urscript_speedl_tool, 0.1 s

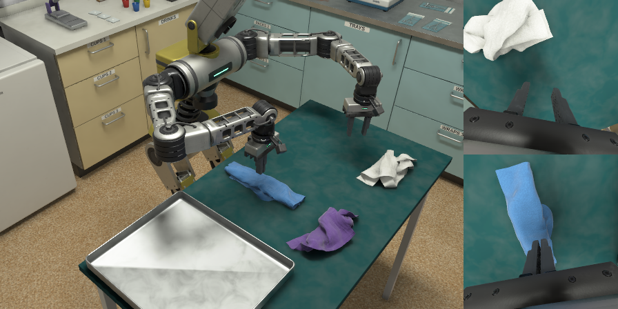R 97 917 1100, 0 100 1, -65 1 -76, 3. L 426 882 1256, 0 100 0, -100 0 -8, 40. Base. Camera 1003, 0 62 79, 100 -1 0

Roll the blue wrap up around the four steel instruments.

speedl(in_tool([-0.004, -0.036, 0.020, 0.00, 0.00, 0.00]), a=5) # right
rq_move(165) # right
speedl(in_tool([0.000, 0.000, 0.000, 0.00, 0.00, 0.00]), a=5) # left
rq_move(162) # left
set_base([0.000, 0.000, 0.00])
